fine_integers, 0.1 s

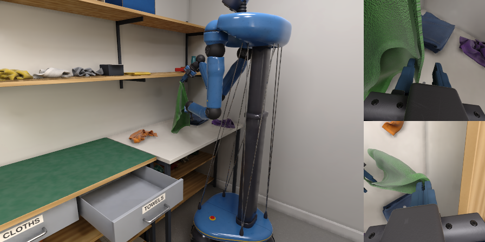R 532 -57 1250, 63 20 -75, 73 14 66, 4. L 474 -92 987, 53 -74 -41, -82 -58 0, 36. Base. Camera -592 1381 1383, 60 -76 -25, -79 -62 1
53204,-5703,124983,16319,20434,8278,368,47354,-9154,98668,20301,-10493,13153,3572,0,0,0

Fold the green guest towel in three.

53179,-5679,124997,16320,20451,8264,208,47338,-9156,98672,20301,-10494,13153,3571,-8,13,1
